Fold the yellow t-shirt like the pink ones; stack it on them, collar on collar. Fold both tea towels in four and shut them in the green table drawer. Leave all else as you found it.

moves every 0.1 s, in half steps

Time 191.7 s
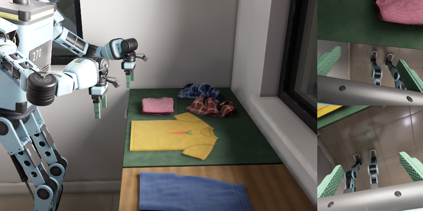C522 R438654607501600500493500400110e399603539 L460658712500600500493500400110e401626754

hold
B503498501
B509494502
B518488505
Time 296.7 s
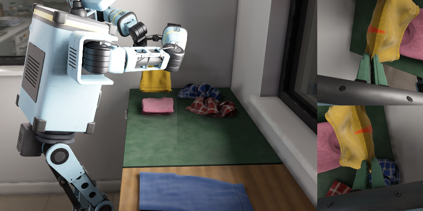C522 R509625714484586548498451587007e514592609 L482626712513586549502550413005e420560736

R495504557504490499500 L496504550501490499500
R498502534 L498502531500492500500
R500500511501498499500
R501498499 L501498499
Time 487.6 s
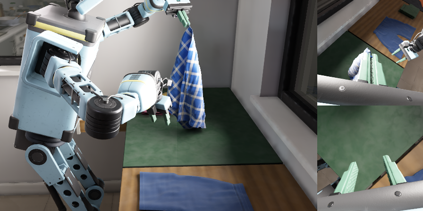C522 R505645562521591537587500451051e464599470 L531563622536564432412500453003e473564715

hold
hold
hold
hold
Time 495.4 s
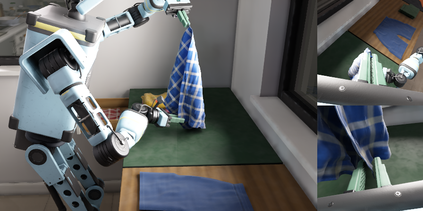C522 R528662608589528537539500408012e461648512 L531563622536564432412500453003e473564715

hold
hold
hold
hold
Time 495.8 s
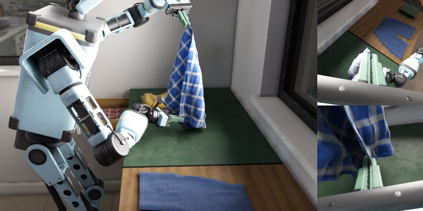C522 R528662608589528537539500408002e461648512 L531563622536564432412500453003e473564715

hold
hold
hold
hold
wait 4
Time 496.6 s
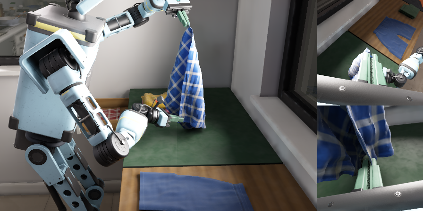C522 R528662608589528537539500408002e461648512 L531563622536564432412500453003e473564715

R488496472493488502500 L486508512501504499500
R477492444487476504500e506454411 L473516522506508497500
R474486432485470504500e507436395 L468520525506510497500
R475482434485472504500e504428401 L466520523506512497500
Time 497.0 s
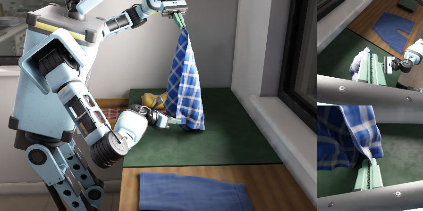C522 R523660597581534548553493416002e462640497 L526566626533566433409503458003e470566718

R478480434485474504500 L471518524506510497500
R481474434486476506500 L473516522506508497500
R481470437487478504500 L475516520506508500500
R484464439489478503500 L476514519506508500500
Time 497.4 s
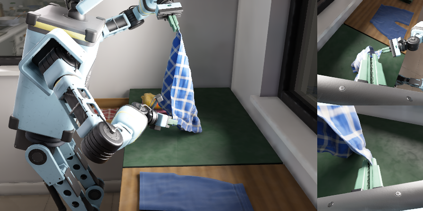C522 R519655583570542558567487427002e461623479 L520569631530568433407506464003e466568723

R484460442489478503500 L478514517504508499500
R485456444487480504500 L478514517506508497500
R485452446489480506500 L479514519504508499500
R487448448490480504500 L478512517504508499500
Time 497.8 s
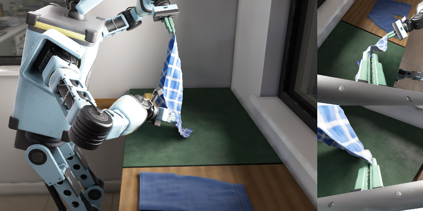C522 R516645571560549564578483440002e456605466 L516572634527570434405508470003e463570726

R487448451490482504500 L479512516504506499500
R485446455489482503500 L480512514504506499500
R487444459489482503500 L483512514504506499500
R488444466492484503500 L483512514504506499500
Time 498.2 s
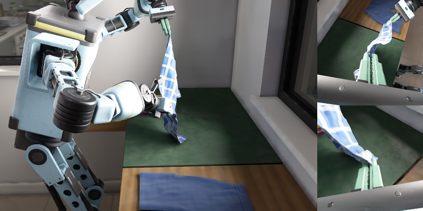C522 R513633561551555566585480452002e448589459 L511575638525572435404511475003e459572729

R488440472492484503500e469452483 L482512516504506499500
R485438475490482504500 L479512516504508499500e480502514
R483432478490480504500 L479512516504508499500e478498514
R483430480490478504500 L479510516504506499500e479500513
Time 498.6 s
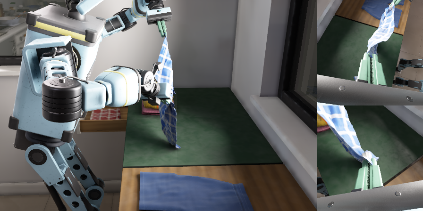C522 R510619556541561568591479464002e441581456 L507577641523573436403513480003e455572732

R484430485490478504500 L479514516504506499500
R484430487490480504500 L480516517504508499500
R483428492489480503500 L479512519504508499500
R480428497487478504500 L476514519504508499500
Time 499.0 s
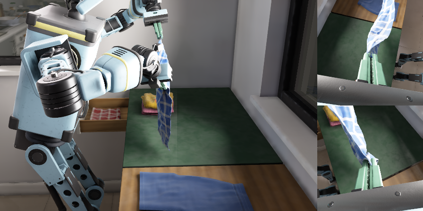C522 R506604553529568568596479480002e441577456 L502580645520575437402515486003e451574735

R477428503487476504500 L475516520506508497500
R477430506487476504500 L473516522506508497500
R478432512486476506500 L473516522504508499500
R478432517485476504500 L473516522504508499500
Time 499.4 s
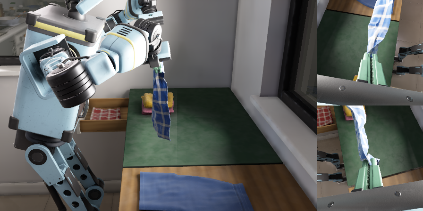C522 R501588555514576564598482499002e448571459 L497584649518577438402517492003e445575738

R483452514490482502500 L482512516504506499500
R493480507 L492506509
hold
hold
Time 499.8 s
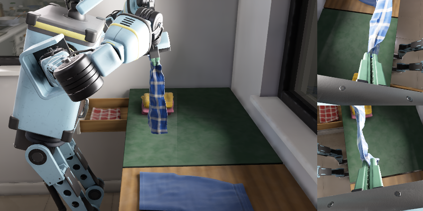C522 R500584556510578562598482505002e452568462 L495585651517578439402517494003e442576739

hold
L500500500
hold
hold
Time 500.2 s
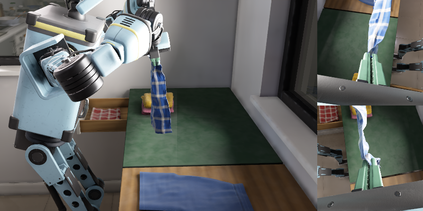C522 R500584556511578562598482505002e452568462 L495585651517578439402517494003e442576739

R501502501
hold
R500500500
hold
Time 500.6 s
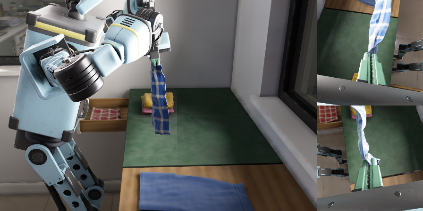C522 R500584556511578562598482505002e452568462 L495585651517578439402517494003e442576739

hold
hold
hold
hold
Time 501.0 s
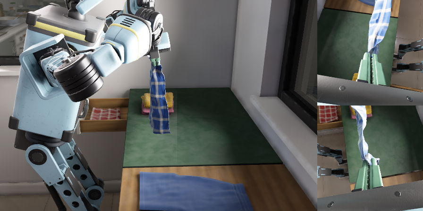C522 R500584556511577562598482505002e452568462 L495585651517578439402517494003e443576739

hold
hold
hold
hold
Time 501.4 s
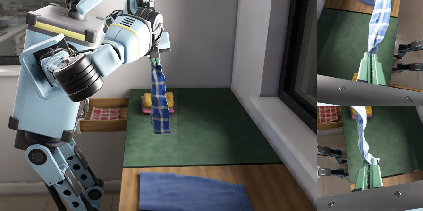C522 R500584556511577562598482505002e452568462 L495585651517578439402517494003e443576739

hold
hold
hold
hold
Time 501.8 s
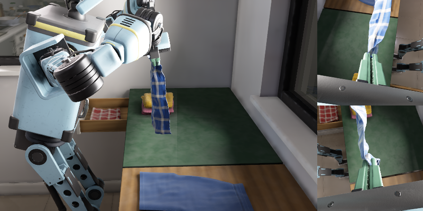C522 R500584556511577562598482505002e452568462 L495585651517578439402517494003e443576739

hold
hold
hold
hold
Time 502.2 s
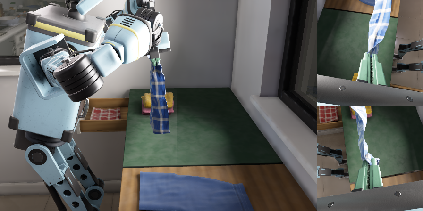C522 R500584556511577562598482505002e452568462 L495585651517578439402517494003e443576739

hold
R486516495 L485516504
R472532486 L470532507
R469542486 L468542508
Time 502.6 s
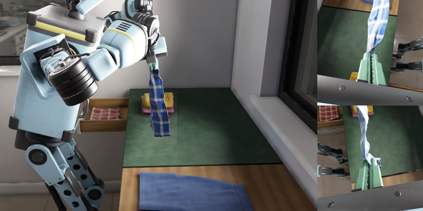C522 R496589554511577562598482505002e449570460 L491590652517578439402517494003e439577741

R476546488 L476546507
R491552492 L490552507501500499500
R503554494499500499500 L503554506
R508554497497500497500 L510554504503500497500
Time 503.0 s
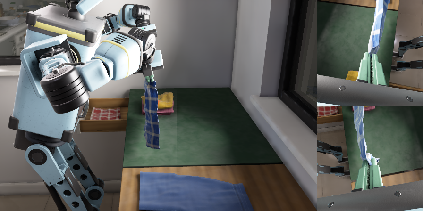C522 R495600553511578562598482505002e444574458 L489601653518578440402518495003e432580743

R514552497497500497500 L513552504
R518550498497500494500e501506499 L518550504501500496500
R525548500497502494500e504502501 L527548504503500494500e503508500
R535538501496502493500 L538540504506498491500
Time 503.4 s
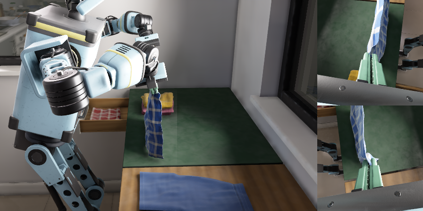C522 R499610553514578560597478505002e444576458 L494611654521578441403522495003e432583743

R545530502496502490500 L547528504507498490500
R551528502494502492500 L551528502507498493500
R554520502496502490500 L554522502507498493500
R554520502496502490500 L552520503506498491500
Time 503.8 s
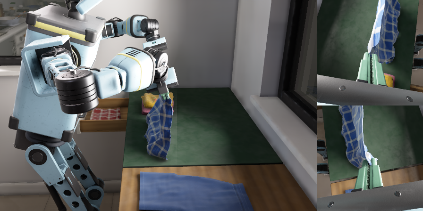C522 R510616553520579557596472505002e451576460 L505617654526580445404528495003e438585741

R552522503494502492500 L552520503506498491500
R551522502494502492500 L552522503506498491500
R551524502496502490500e529496517 L551524505506498491500
R551526502496502490500 L551526505507496490500
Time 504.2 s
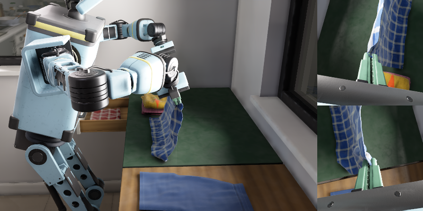C522 R522621554526580554594466505002e457577463 L516622655532580449406534495003e444588738

R551524502496502490500 L550524504507496490500e525504488
R550526501496502490500 L551524502506498491500
R551526502494502489500 L552524503506498491500
R551524502494502489500 L550524504506498491500
